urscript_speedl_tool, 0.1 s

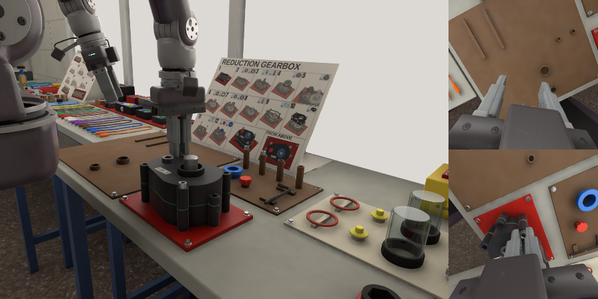R -84 190 600, 1 100 0, 85 0 53, 11. L -285 121 828, 30 95 4, 12 1 -99, 57. Base. Camera 1168, 1 30 95, 100 -3 0

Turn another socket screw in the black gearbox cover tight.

speedl(in_tool([0.004, 0.003, 0.000, 0.05, 0.07, 2.15]), a=5) # right
rq_move(255) # right
speedl(in_tool([0.000, 0.000, 0.000, 0.00, 0.00, 0.00]), a=5) # left
rq_move(101) # left
set_base([0.000, 0.000, 0.00])
